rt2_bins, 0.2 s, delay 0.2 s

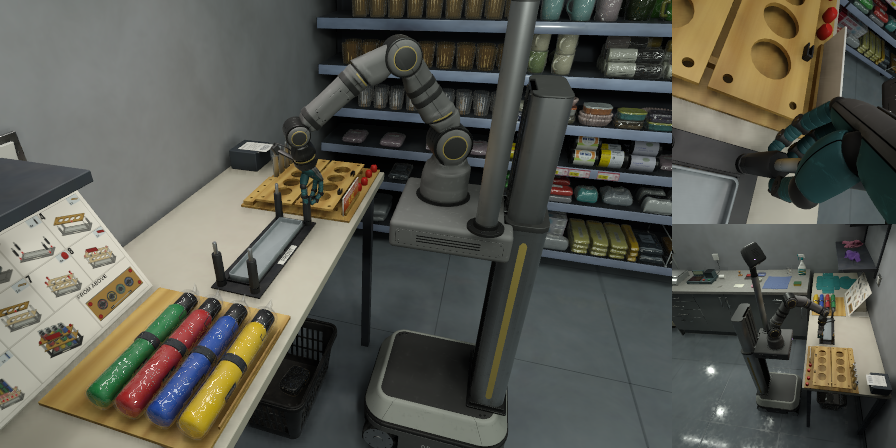R 423 127 937, 17 29 -94, -43 -84 -34, 13, tips 4 27 103, 19 54 105, 3 51 104. Base. Camera -8 1180 1524, 27 -82 -51, -95 -30 -2

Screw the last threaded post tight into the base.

0 128 128 128 128 128 128 193 128 126 128 129 130 128 128 130 128 128 128 128
